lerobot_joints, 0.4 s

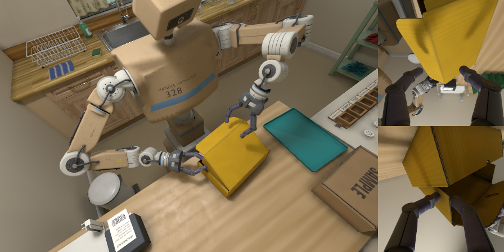R joints 43 60 -100 127 34 -9 -27, 385 -123 957, 67 73 -12, -66 66 34, 1, tips 0 -9 146, 0 9 148. L joints 106 24 -83 101 -71 24 -4, 371 43 1065, -6 -48 -87, 100 -1 -6, 70, tips 0 44 146, 0 -43 147. Torso joints 498. Base. Camera 629 -269 1609, -55 25 -80, 55 83 -12
{"right_j1.pos": 43.5, "right_j2.pos": 60.3, "right_j3.pos": -99.5, "right_j4.pos": 126.8, "right_j5.pos": 33.7, "right_j6.pos": -8.9, "right_j7.pos": -27.3, "right_grip.pos": 1, "right_thumb_x.pos": 0.0, "right_thumb_y.pos": -8.6, "right_thumb_z.pos": 146.5, "right_index_x.pos": 0.0, "right_index_y.pos": 8.9, "right_index_z.pos": 147.8, "left_j1.pos": 106.4, "left_j2.pos": 24.0, "left_j3.pos": -82.7, "left_j4.pos": 100.5, "left_j5.pos": -70.9, "left_j6.pos": 24.0, "left_j7.pos": -3.6, "left_grip.pos": 56, "left_thumb_x.pos": 0.0, "left_thumb_y.pos": 43.7, "left_thumb_z.pos": 145.9, "left_index_x.pos": 0.0, "left_index_y.pos": -42.9, "left_index_z.pos": 146.7, "t1.pos": 497.5, "forward.pos": 0.0, "left.pos": 0.0, "turn_left.pos": 0.0}

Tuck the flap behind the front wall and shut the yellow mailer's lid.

{"right_j1.pos": 43.7, "right_j2.pos": 60.4, "right_j3.pos": -99.5, "right_j4.pos": 126.8, "right_j5.pos": 33.3, "right_j6.pos": -8.5, "right_j7.pos": -26.9, "right_grip.pos": 0, "right_thumb_x.pos": 0.0, "right_thumb_y.pos": 1.6, "right_thumb_z.pos": 142.5, "right_index_x.pos": 0.0, "right_index_y.pos": -16.3, "right_index_z.pos": 133.1, "left_j1.pos": 103.9, "left_j2.pos": 17.6, "left_j3.pos": -86.7, "left_j4.pos": 97.6, "left_j5.pos": -67.0, "left_j6.pos": 19.9, "left_j7.pos": -2.9, "left_grip.pos": 56, "left_thumb_x.pos": 0.0, "left_thumb_y.pos": 44.5, "left_thumb_z.pos": 145.9, "left_index_x.pos": 0.0, "left_index_y.pos": -43.5, "left_index_z.pos": 146.8, "t1.pos": 496.7, "forward.pos": 0.0, "left.pos": 0.0, "turn_left.pos": 0.0}
